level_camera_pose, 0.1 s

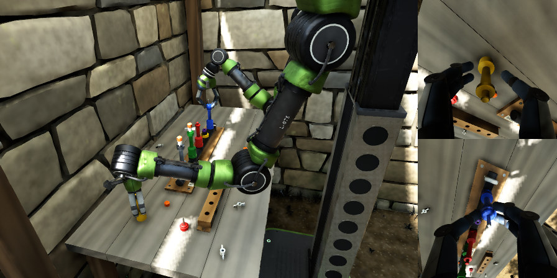R -24 501 1215, 4 100 1, 99 -4 15, 17, tips 0 -18 144, 12 16 145, -12 17 145. L -262 619 661, 0 100 0, -31 0 95, 47, tips 0 33 145, 12 -32 146, -12 -31 146. Base. Camera 1476, -2 50 87, 100 5 0
R494625554504600501599496515017t500500500i500500500m500500500 L434655415500600500469500595047t500500500i500500500m500500500 B500500500

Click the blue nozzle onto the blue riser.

R494630554504600501599496515002t500529485i500474487m500474487 L435661415500600500469500595048i500499500
